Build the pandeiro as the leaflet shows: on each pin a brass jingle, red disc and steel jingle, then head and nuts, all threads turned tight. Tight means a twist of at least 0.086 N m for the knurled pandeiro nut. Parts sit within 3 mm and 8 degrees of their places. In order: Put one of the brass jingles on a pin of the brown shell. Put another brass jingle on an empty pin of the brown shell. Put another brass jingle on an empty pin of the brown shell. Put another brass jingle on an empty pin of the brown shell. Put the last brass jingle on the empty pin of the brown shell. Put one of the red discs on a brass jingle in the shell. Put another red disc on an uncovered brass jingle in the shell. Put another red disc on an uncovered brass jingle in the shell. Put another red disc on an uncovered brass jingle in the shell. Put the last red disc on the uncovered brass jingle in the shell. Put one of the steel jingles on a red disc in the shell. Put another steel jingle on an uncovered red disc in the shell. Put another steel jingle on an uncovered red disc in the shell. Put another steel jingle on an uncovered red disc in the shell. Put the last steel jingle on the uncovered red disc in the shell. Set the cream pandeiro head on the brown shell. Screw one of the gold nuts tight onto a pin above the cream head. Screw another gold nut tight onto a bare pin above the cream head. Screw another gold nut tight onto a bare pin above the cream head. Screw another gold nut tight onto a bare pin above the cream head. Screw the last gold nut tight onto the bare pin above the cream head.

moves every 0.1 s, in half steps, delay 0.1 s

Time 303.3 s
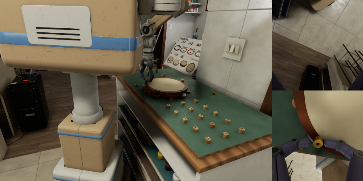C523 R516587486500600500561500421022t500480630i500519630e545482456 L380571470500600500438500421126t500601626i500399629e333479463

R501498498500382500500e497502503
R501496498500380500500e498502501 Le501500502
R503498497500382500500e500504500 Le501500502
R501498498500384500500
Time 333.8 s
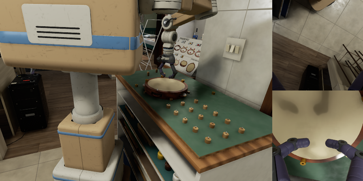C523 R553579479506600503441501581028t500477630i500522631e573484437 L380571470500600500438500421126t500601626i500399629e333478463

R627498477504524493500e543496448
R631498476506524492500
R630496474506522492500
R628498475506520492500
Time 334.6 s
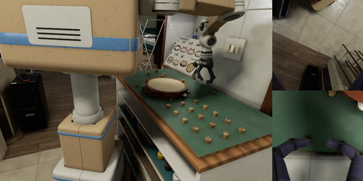C523 R606582470516598507464500593028t500477630i500522631e586486418 L380571470500600500438500421126t500601626i500399629e333479463

R563552486502500493500
R529552492
R507540496
R495520497
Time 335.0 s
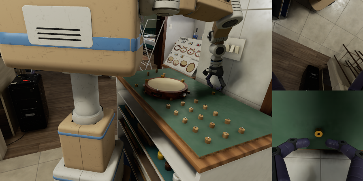C523 R615591468519598507464500593028t500477630i500522631e585491419 L381571470500600500438500421126t500601626i500399629e333479463

hold
hold
hold
hold
hold
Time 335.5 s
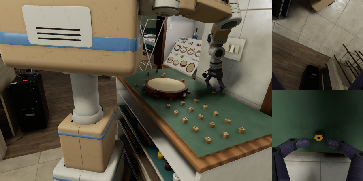C523 R614593468519598508464500593028t500477630i500522631e584493420 L380571470500600500438500421126t500601626i500399629e333479463

R496496499
R494496500
hold
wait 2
R499508498
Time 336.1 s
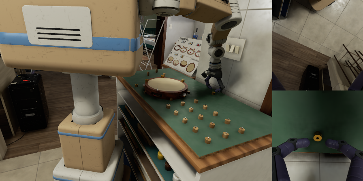C523 R614593468519598508464500593028t500477630i500522631e584493420 L380571470500600500438500421126t500601626i500399629e333479463

R500520500
R501526502
R502522499
R502512499
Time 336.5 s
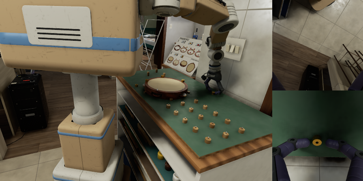C523 R614597468519598508464500593028t500477630i500522631e583496422 L380571470500600500438500421126t500601626i500399629e333479463

hold
hold
hold
Rt500505500i500490500
hold
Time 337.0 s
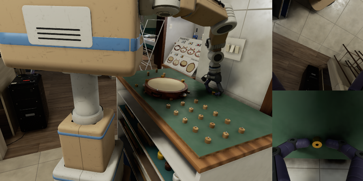C523 R615598468519598508464500593026t500478630i500521631e582497423 L380571470500600500438500421126t500601626i500399629e333479463

Ri500495500
Rt500503501i500496500
hold
Rt500500501i500499500
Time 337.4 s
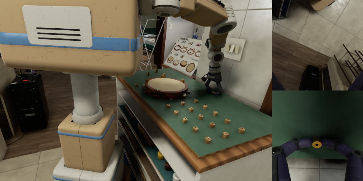C523 R615598469519598508464500593015t500483630i500514631e582497423 L380571470500600500438500421126t500601626i500399629e333479463

Rt500505496i500489494
Rt500512492i500480486
Rt500516489i500475481
Rt500514491i500478484
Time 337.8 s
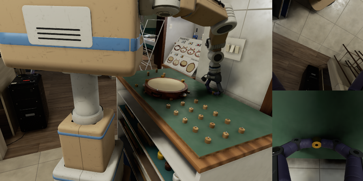C523 R615598469519598508464500593011t500484629i500512630e582497423 L380571470500600500438500421126t500601626i500399629e333479463

Rt500514492i500477485
Ri500478486
Rt500512493i500479487
Rt500511494i500481488
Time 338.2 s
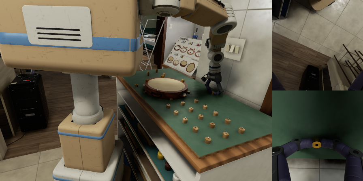C523 R615598469519598508464500593011t500484629i500512631e582497423 L380571470500600500438500421126t500601626i500399629e333479463

R497488497t500510495i500483490
R497476497t500509495i500484490
R490450495t500508496i500485492e512464490
R478422490i500486492
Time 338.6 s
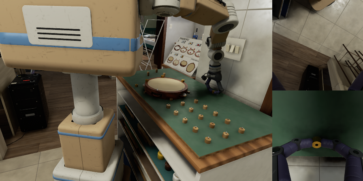C523 R614596468519598508463500593011t500484629i500512631e583496422 L380571470500600500438500421126t500601626i500399629e333479463

R460410485t500507496i500487492
R442424480i500487493
R429450477496488499500t500507497i500488493
R423474479491470498500
